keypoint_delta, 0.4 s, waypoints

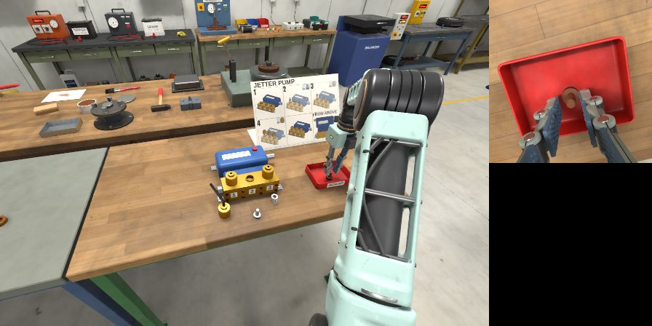R 330 551 604, 0 100 0, 97 0 25, 26. Base. Camera 1487, 0 65 76, 100 0 0

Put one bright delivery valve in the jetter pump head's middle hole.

R470478481499501500499501500 B500500500
